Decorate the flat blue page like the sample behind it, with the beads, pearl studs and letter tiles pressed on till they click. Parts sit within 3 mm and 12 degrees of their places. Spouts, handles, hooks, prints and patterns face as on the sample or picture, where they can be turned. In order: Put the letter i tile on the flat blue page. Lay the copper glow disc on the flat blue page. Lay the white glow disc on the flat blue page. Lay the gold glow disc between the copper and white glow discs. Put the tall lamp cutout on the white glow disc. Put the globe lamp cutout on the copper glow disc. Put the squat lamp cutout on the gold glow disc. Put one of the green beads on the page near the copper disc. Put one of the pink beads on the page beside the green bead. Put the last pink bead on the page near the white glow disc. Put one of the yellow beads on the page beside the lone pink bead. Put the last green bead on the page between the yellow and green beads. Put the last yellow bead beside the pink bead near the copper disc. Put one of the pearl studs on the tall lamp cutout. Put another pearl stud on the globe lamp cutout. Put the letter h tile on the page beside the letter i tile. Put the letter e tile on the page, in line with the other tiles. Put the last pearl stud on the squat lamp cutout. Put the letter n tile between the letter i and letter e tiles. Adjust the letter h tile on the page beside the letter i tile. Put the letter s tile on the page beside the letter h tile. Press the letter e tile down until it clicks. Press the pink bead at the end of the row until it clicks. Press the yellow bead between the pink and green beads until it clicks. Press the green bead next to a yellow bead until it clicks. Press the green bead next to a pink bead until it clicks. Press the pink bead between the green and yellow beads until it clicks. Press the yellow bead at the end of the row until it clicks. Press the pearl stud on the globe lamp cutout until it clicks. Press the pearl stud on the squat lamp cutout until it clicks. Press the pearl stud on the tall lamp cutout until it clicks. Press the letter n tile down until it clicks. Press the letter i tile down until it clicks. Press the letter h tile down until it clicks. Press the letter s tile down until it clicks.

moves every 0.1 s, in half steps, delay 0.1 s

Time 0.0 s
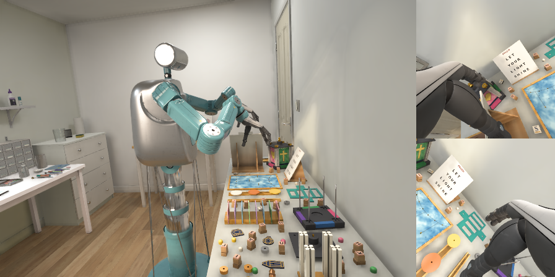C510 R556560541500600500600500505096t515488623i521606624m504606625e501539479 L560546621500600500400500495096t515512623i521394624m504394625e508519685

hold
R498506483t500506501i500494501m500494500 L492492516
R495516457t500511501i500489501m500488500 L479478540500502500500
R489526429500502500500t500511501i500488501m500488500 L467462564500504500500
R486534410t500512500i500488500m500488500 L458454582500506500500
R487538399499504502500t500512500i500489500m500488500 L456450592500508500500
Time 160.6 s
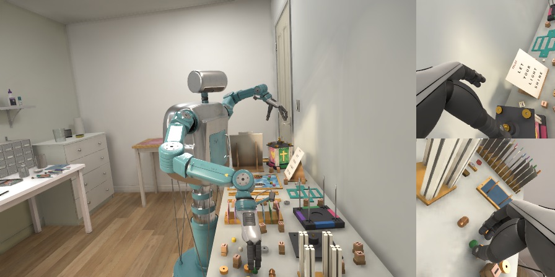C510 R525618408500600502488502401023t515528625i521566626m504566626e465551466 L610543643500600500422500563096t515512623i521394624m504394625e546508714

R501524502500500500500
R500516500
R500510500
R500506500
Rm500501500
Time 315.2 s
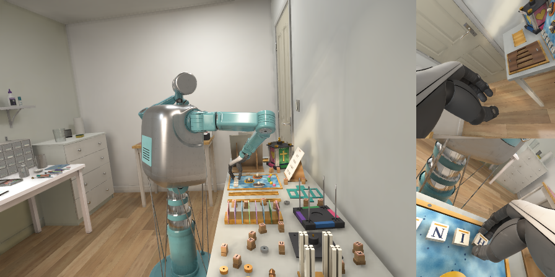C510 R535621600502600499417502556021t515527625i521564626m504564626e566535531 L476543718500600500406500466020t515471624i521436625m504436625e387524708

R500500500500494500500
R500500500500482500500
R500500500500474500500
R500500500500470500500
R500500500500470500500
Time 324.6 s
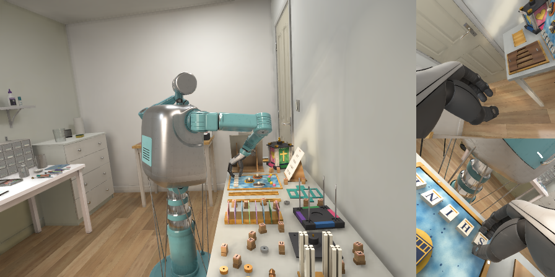C510 R537621610502600500401502511023t515528625i522567625m504566626e567538550 L476543718500600500406500466020t515471624i521436625m504436625e387524708

R500478500t500497500m500503500
R500476500i500501501
R500484500
hold
hold
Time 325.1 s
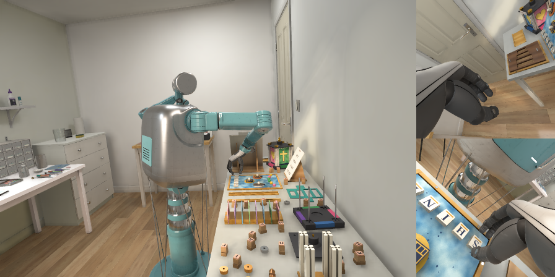C510 R537616610502600500401502511030t515525625i522569626m504570626e567535549 L476543718500600500406500466020t515471624i521436625m504436625e387524708

hold
R500500500e499512496
Re498536485
Re494556476
Re490562475
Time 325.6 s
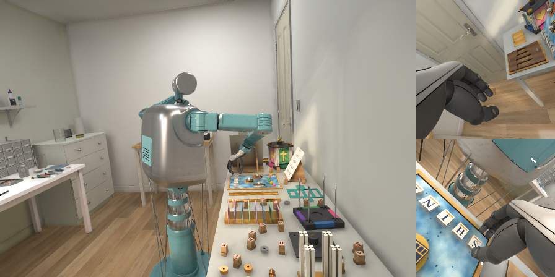C510 R537616610502600500401502511030t515525625i522569626m504570626e567538547 L476543718500600500406500466020t515471624i521436625m504436625e387524708

Re486562482
Re482564483
R500500500e479564486
Re476564490
Re473564493
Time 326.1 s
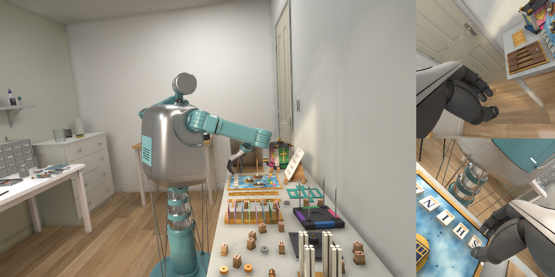C510 R537616610502600500401502511030t515525625i522569626m504570626e563555542 L476543718500600500406500466020t515471624i521436625m504436625e387524708

Re468564498
Re465562501
Re461560506
Re458560510
Re455558515
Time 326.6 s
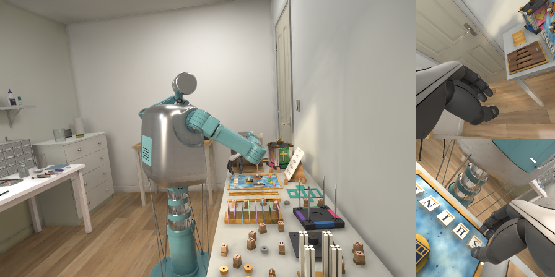C510 R537616610502600500401502511030t515525625i522569626m504570626e554572542 L476543718500600500406500466020t515471624i521436625m504436625e387524708

Re451556520
Re458544520
hold
hold
hold
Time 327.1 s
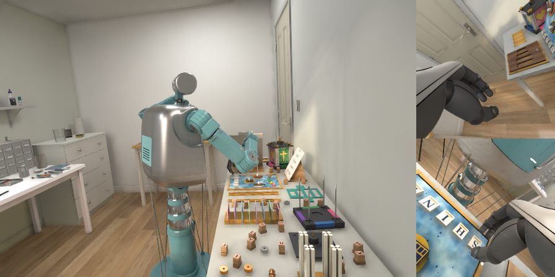C510 R537616610502600500401502511030t515525625i522569626m504570626e544583545 L476543718500600500406500466020t515471624i521436625m504436625e387524708

R500496500500502500500
R500480500500512500500
R500464500500522500500e515486483
R500472500500518500500e517484484
R500488500
hold
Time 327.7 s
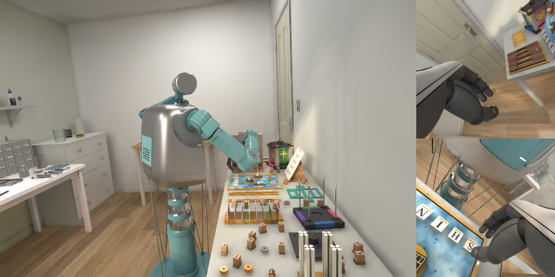C510 R537611610502600500402502522030t515525625i522569626m504570626e546581543 L476543718500600500406500466020t515471624i521436625m504436625e387524708

hold
Rt504502500i500504500
Rt528515497i501524499m500512503
R500500500t547535484i503549491m500542502
Rt548553468i504560479m500561493
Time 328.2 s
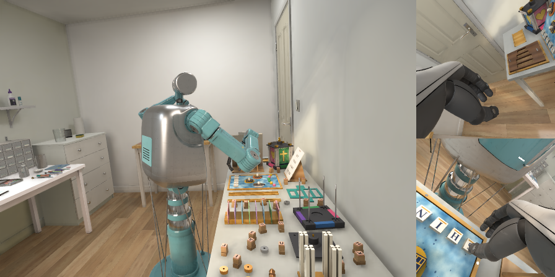C510 R537611610502600500403502522033t531531625i522582626m504576628e546581543 L476543718500600500406500466020t515471624i521436625m504436625e387524708

Rt522561456i504551473m501568475
Rt495552460i502526481m501545475
Rt485531476i501510491
Rt489512492i500500499m500505495
Rt496497506i501493506m500477515
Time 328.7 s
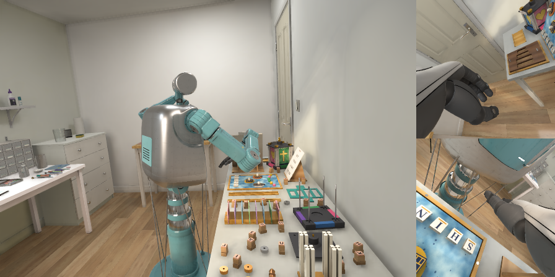C510 R537611610502600500403502522028t559603574i526640601m504651605e546581543 L476543718500600500406500466020t515471624i521436625m504436625e387524708

Rt494488514i502482514m500420517
Rt486482517i503477517m501393479
Rt476480514i502482512m501416443
Rt482486507
Rt488492503i500491504
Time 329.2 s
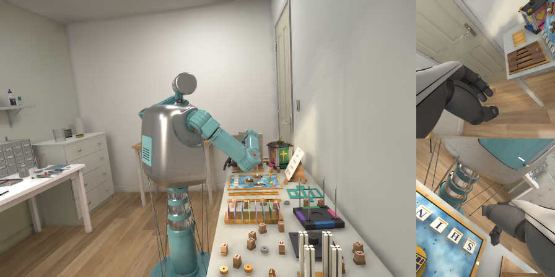C510 R537611610502600500403502522000t539584593i529617618m505540581e546581543 L476543718500600500406500466020t515471624i521436625m504436625e387524708

Rt496497501m500501492
Rt499498501
B502503496
Rt500499500m500500499 B506512483
Rt500499500 B513524466
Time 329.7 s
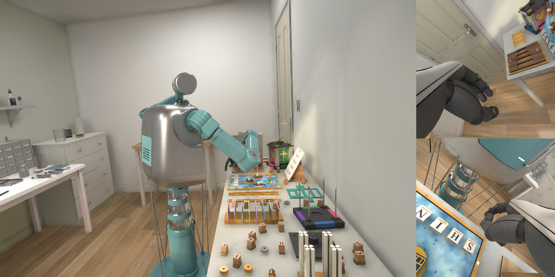C510 R538611610502600500403502523000t533579595i529610621m505540564e546581543 L477543718500600500406500467020t515471624i521436625m504436625e387524709

B520534451
B525541441
B527544437
B526542439
B522537446
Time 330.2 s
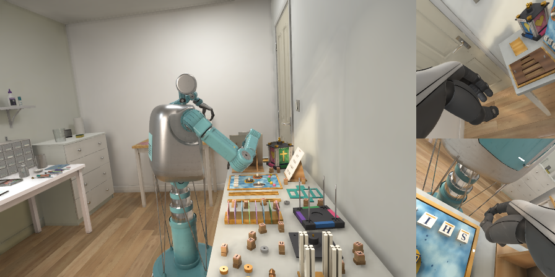C510 R542611615502600499410502543000t533578595i529610621m505540564e537581547 L505543734500600500401500487020t515471624i521436625m504436625e412524739

B517529458
B510517474
hold
hold
hold
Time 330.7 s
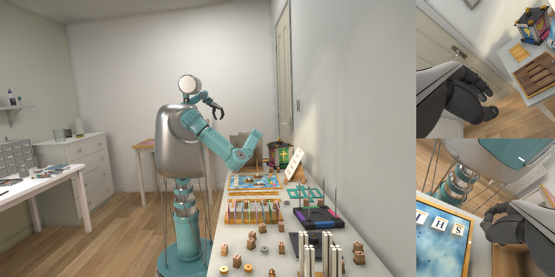C510 R545611617502600499415502552000t533578595i529610621m505540564e532581550 L521544739500600500400500498020t515471624i521436625m504436625e434524758

hold
hold
hold
hold
hold
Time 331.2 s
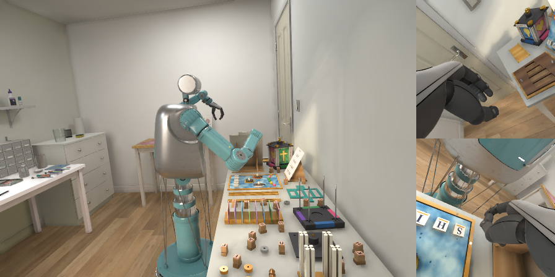C510 R545611617502600499415502552000t533578595i529610621m505540564e532581550 L521543739500600500400500498020t515471624i521436625m504436625e433524757

R498484483500506500500e503488474
R495470462500514500500e504474445
R493476438500524500500e492464411
R491490423500532500500e471466395
R491498417499538502500
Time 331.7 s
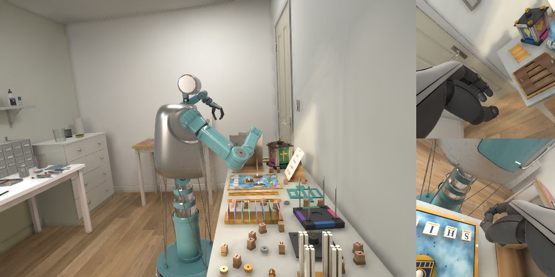C510 R544607607502600499422502562000t533578595i529610621m505540564e532577540 L521543739500600500400500498020t515471624i521436625m504436625e433524757

R491502417499538502500
R491504417500538500500
R491506415500538500500
R491508415500538500500
R491510415500538500500
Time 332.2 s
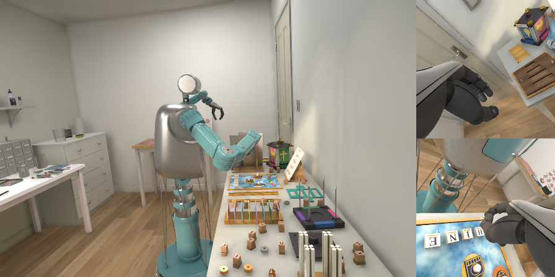C510 R541607585501600498448502586000t533578595i529610621m505540564e516567513 L521543739500600500400500498020t515471624i521436625m504436625e433524757

R491510417499538502500
R491510417501536502500
R490512421502536501500
R492512428500532500500
R496516443498524499500
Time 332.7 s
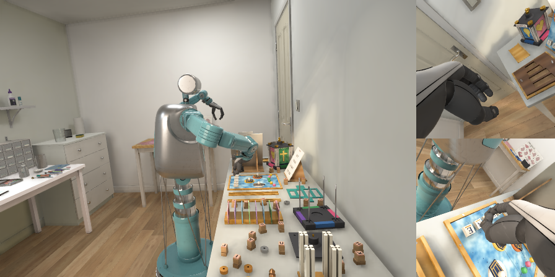C510 R538610564500600499480501598000t533578595i529610621m505540564e501537495 L521543739500600500400500498020t515471624i521436625m504436625e433524757

R500518459499514498500
R500512477
R498504491500502500500
hold
hold
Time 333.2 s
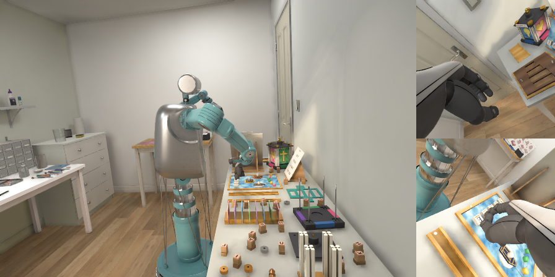C510 R537613556500600499489501599000t533578595i529610621m505540564e502521496 L521543739500600500400500498020t515471624i521436625m504436625e433524757

R498516501
R496532501
R496532501
R498524499498500499500
R501522498
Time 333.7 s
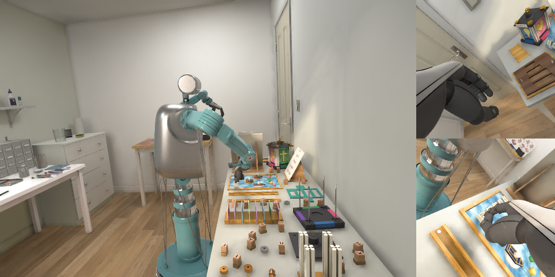C510 R537618556500600498489502599000t533578595i529610621m505540564e502526495 L521543739500600500400500498020t515471624i521436625m504436625e433524757

R499524496
R500526494
R499534489
R499540487i499498501
R495542488i497498501
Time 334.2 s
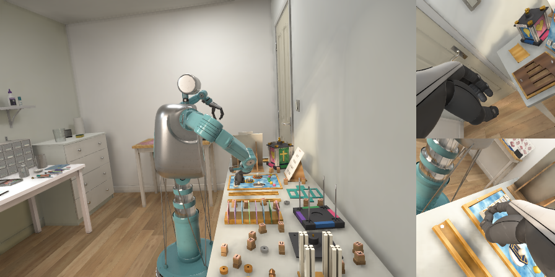C510 R537622556500600502489498599000t533578595i531613619m505540564e501531495 L521543739500600500400500498020t515471624i521436625m504436625e433524757

R492538490i496493504
Ri495488506
Ri495484509
R491524496485504500500i495479510
Ri495476511
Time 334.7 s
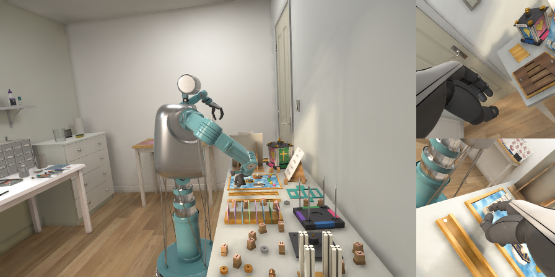C510 R538624555501600504487496599000t533578595i531627613m505540564e500534495 L520543739500600500400500498020t515471624i521436625m504436625e433524757

Ri495473512
R490516497i495471512
R491490504i495470512
R491458510i495472512
R495444503i496475508
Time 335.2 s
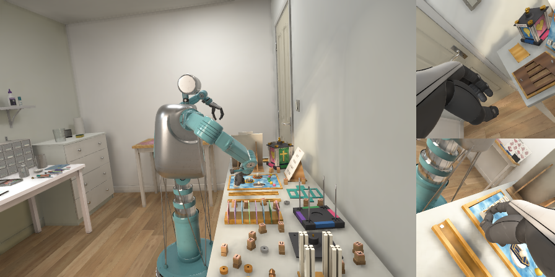C510 R537622557499600504488495599000t533578595i528610621m505540564e500533495 L521544739500600500400500498020t515471624i521436625m504436625e433524757

R502442501i499492502
R522460510494496498500i502509497
R547478518498492499500i503515496
R563490520498486499500i503513496e486654505
R569492522498482499500
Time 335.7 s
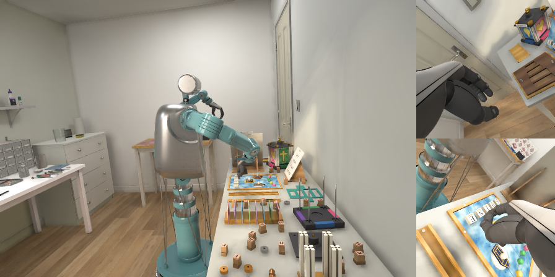C510 R543611559500600499484501599000t533578595i528606623m505540564e502529495 L521543739500600500400500498020t515471624i521436625m504436625e433524757

R575490530498476499500
R584488536500472500500
R593484541500470500500i500501500
R595484541498468499500
R591484540498470499500
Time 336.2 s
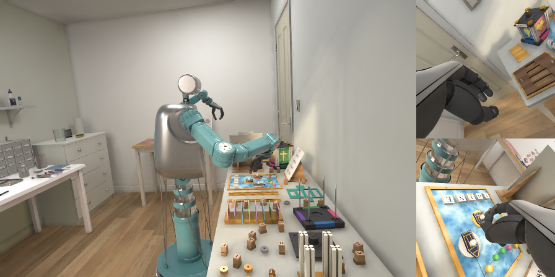C510 R565608568500600499462501592000t533578595i529610621m505540564e514563509 L521543739500600500400500498020t515471624i521436625m504436625e433524757

R582486536498476499500
R561488526501484498500
R532494512501492498500
hold
hold
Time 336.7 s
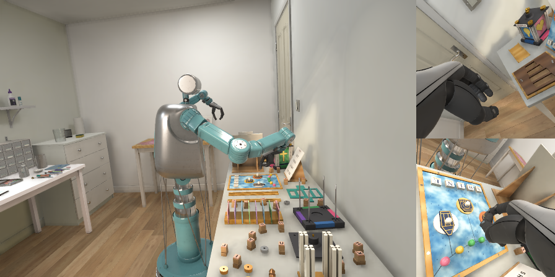C510 R581605574501600499447502585000t533578595i529610622m505540564e533565527 L521543739500600500400500498020t515471624i521436625m504436625e433524757

hold
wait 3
R501502498
hold
hold
hold
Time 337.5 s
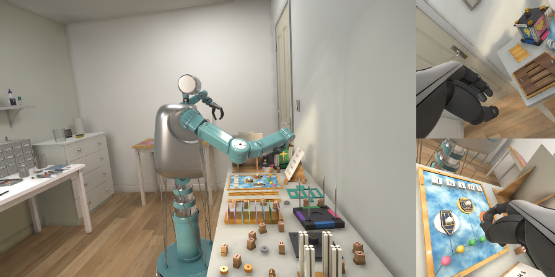C510 R581606574501600498448502585000t533578595i529610622m505540564e533565527 L521543739500600500400500498020t515471624i521436625m504436625e433524757

R506484485500504500500
R515474465500506500500
R529492435500512500500
R539518415500518500500
R539534413500520500500
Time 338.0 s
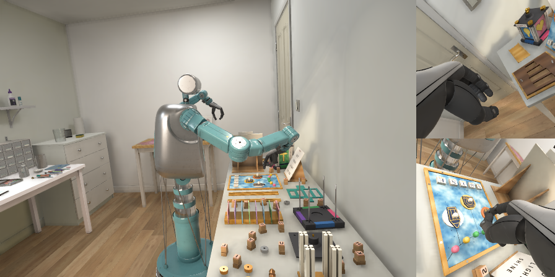C510 R585604564501600498453502588000t533578595i529610622m505540564e533562525 L521543739500600500400500498020t515471624i521436625m504436625e433524757

R535536422500516500500
R525534444498510499500
R515530467498506499500
R505518487
R503506497
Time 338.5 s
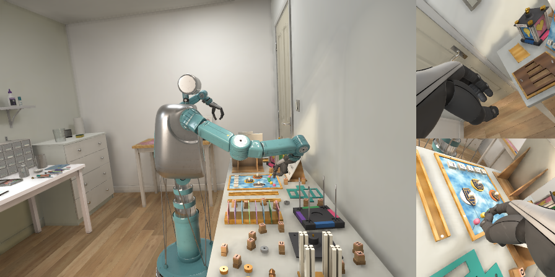C510 R591612549500600499463501593000t533578595i529610622m505540564e534560525 L521543739500600500400500498020t515471624i521436625m504436625e433524757

hold
hold
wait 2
R500518500
R500534500
R500536500
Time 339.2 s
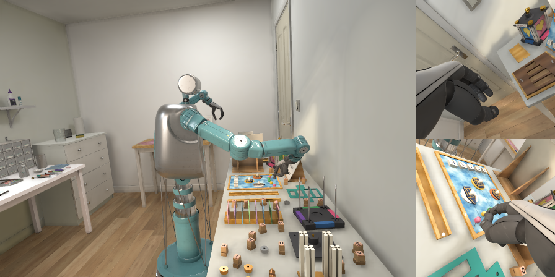C510 R592614548501600498463502593000t533578595i529610622m505540564e535560526 L521543739500600500400500498020t515471624i521436625m504436625e433524757

R500526500
R501520498
R501520496
R502522494
R500530494i500499500
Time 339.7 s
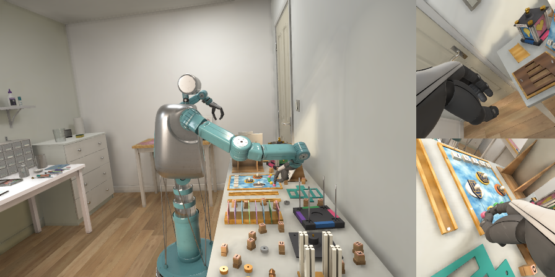C510 R592620548500600499463501593000t533578595i529612621m505540564e536562528 L521543739500600500400500498020t515471624i521436625m504436625e433524757

R500536492
R500542494i500495502
R500544494i500494502
R499546496i500489505
R501544498i501487506
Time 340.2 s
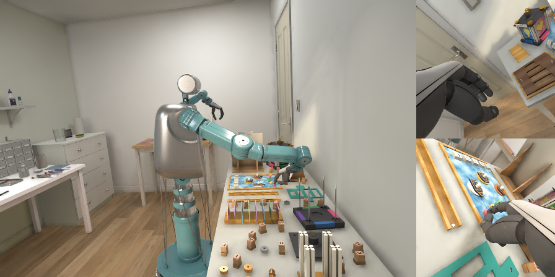C510 R592622546499600504464495593000t533578595i528619617m505540564e538561531 L521543739500600500400500498020t515471624i521436625m504436625e433524757

R501542498i501484507
Ri501483507
Ri501483507
R501534498i501481507
R498500506i501480507
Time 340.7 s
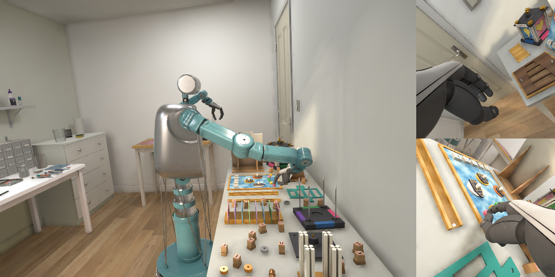C510 R592623547497600507464492593000t533578595i528619617m505540564e540560533 L520543739500600500400500498020t515471624i521436625m504436625e433524757

R498466516i501480507
R495462526i501484505
R493472535i500498501
R491492541i500508498
R494504540i499511497
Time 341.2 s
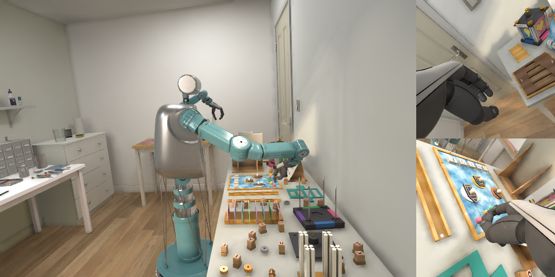C510 R591617552500600499463501593000t533578595i529599625m505540564e534562526 L521543739500600500400500498020t515471624i521436625m504436625e433524757

R495514526
R500518508
R501520498
R501520496
R502524494
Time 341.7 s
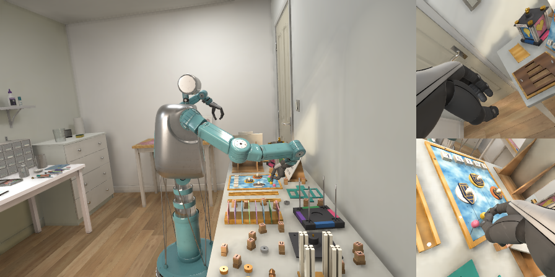C510 R590620557500600498463502593000t533578595i528610621m505540564e534564527 L521543739500600500400500498020t515471624i521436625m504436625e433524757

R502530494
R500538492i500497501
R500542492
R498546493
R498548493i500488505
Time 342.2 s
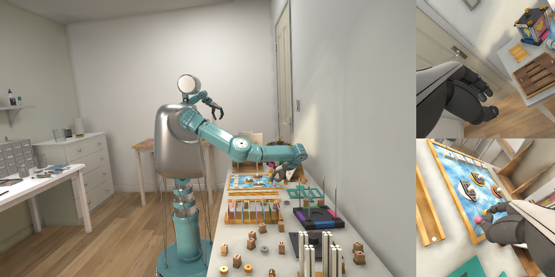C510 R591622556499600503464497593000t533578595i529618617m505540564e535564530 L521543739500600500400500498020t515471624i521436625m504436625e433524757

Ri500485506
R498542499i500483507
R498540499i500481508
Ri500480508
R498532499i500479509
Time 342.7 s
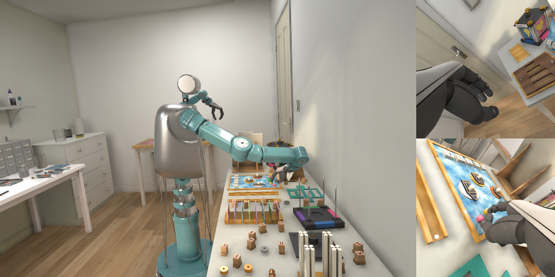C510 R591623555498600507464493593000t533578595i529620616m505540564e537564531 L520543739500600500400500498020t515471624i521436625m504436625e433524757

R496498509i500478509
R493466519i499478508
R493462527i500482506
R495474536i500497501
R498494541i500507498
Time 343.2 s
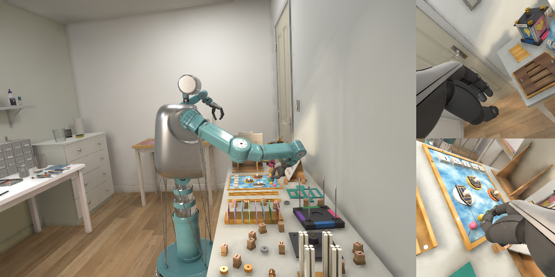C510 R590618559499600500463499593000t533578595i529598625m505540564e534564527 L521543739500600500400500498020t515471624i521436625m504436625e433524757

R500506541i500512496
R499512527i500508497
R498516508i500506498
R501520498
R501524496
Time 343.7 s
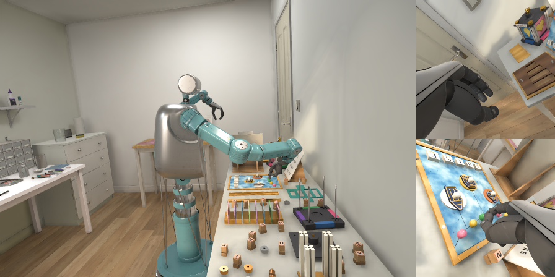C510 R589619566500600498463502593000t533578595i529608622m505540564e534565529 L521543739500600500400500498020t515471624i521436625m504436625e433524757

R502526494
R500532492
R501538490
R499544489
R499546489i500492503
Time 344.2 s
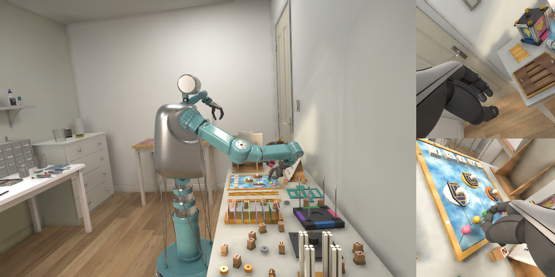C510 R590622565500600502463498593000t533578595i529619617m505540564e535566531 L521543739500600500400500498020t515471624i521436625m504436625e433524757

R498548491i500490505
Ri500486506
Ri500483508
Ri500481509
R497538497i500479510
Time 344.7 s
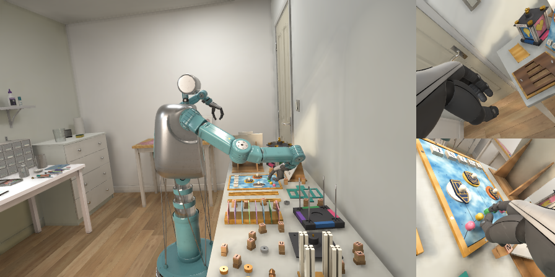C510 R590624564498600506464493593000t533578595i529624614m505540564e536566532 L520543739500600500400500498020t515471624i521436625m504436625e433524757

Ri500477510
R497532497i499476510
R494498507i499475510e484508483
R494464517i499474510e483500477
R500460525i499477507
R504472534i499490503
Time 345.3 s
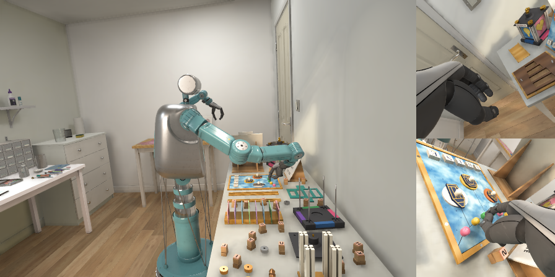C510 R589620567498600502463497593000t533578595i529605623m505540564e535567531 L521544739500600500400500498020t515471624i521436625m504436625e433524757

R505492538i500507498
R507504537i500514496
R504512524i500513496
R502518509
R501522498i500503499
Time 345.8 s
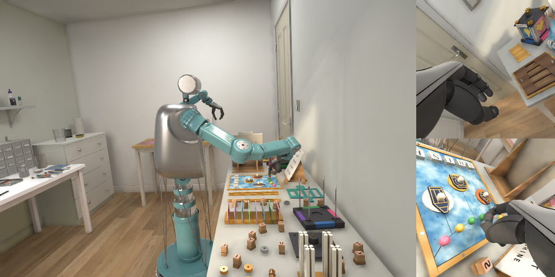C510 R591618575500600498463502593000t533578595i529607622m505540564e536567534 L521543739500600500400500498020t515471624i521436625m504436625e433524757

R500522494
R500524492
R500534492
R498540491
R498546491i500496502
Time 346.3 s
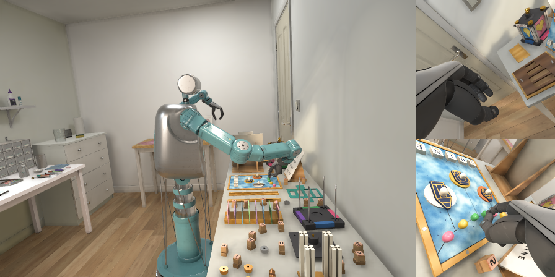C510 R591621574500600501464499593000t533578595i529615619m505540564e537567535 L521543739500600500400500498020t515471624i521436625m504436625e433524757

R498550491i500491504
R496550493i500488505
R495548497i500486507
R494544498i500484508
Ri500482508
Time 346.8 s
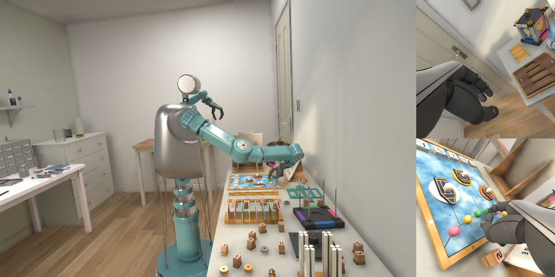C510 R592623572498600507464493593000t533578595i529622616m505540564e538567537 L520543739500600500400500498020t515471624i521436625m504436625e433524757

hold
R493534502i501482508
R493500511i501480508
R493464521i501479508
R501460529i501482506
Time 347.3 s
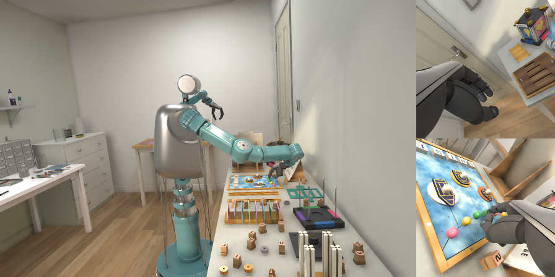C510 R591622573497600506464494593000t533578595i529615620m505540564e537567536 L521543739500600500400500498020t515471624i521436625m504436625e433524757

R509472535i499494501
R513492538i499506498
R513504538i499509497
R509514523i500510497
R502518507
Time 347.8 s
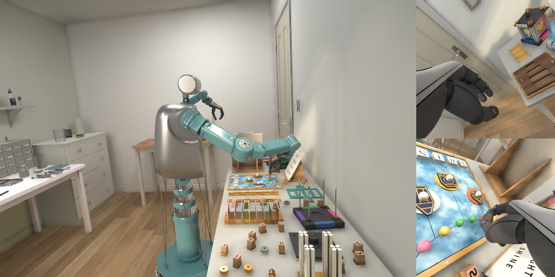C510 R593617582500600498463502593000t533578595i529604623m505540564e539566539 L521543739500600500400500498020t515471624i521436625m504436625e433524757

R501520498
R501522496
R502524494
R500532492
R501538490i499497501
